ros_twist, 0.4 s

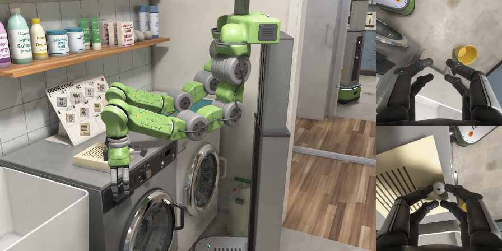R 536 151 913, 4 6 -100, -82 58 0, 19, tips 18 -18 147, 18 17 146, -18 9 144, -18 -9 143. L 447 518 948, -2 9 -100, -17 98 9, 25, tips 18 20 146, 18 -20 147, -18 -20 146, -18 20 146. Base. Camera 190 1635 1573, 3 -94 -34, -100 -4 0

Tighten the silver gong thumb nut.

right_twist: {linear: {x: 0.018, y: -0.031, z: -0.001}, angular: {x: 0.00, y: -0.02, z: -2.16}}
right_gripper: {position: 0.003}
right_thumb: {thumb_x: 0.002, thumb_y: 0.005, thumb_z: -0.003}
right_index: {index_x: 0.000, index_y: -0.010, index_z: -0.003}
right_middle: {middle_x: 0.000, middle_y: -0.006, middle_z: -0.002}
right_ring: {ring_x: 0.000, ring_y: 0.006, ring_z: -0.002}
left_twist: {linear: {x: 0.000, y: 0.000, z: 0.000}, angular: {x: 0.00, y: 0.00, z: 0.00}}
left_gripper: {position: 0.024}
left_thumb: {thumb_x: 0.000, thumb_y: 0.000, thumb_z: 0.000}
left_index: {index_x: 0.000, index_y: 0.000, index_z: 0.000}
left_middle: {middle_x: 0.000, middle_y: 0.000, middle_z: 0.000}
left_ring: {ring_x: 0.000, ring_y: 0.000, ring_z: 0.000}
cmd_vel: {linear: {x: 0.000, y: 0.000}, angular: {z: 0.000}}
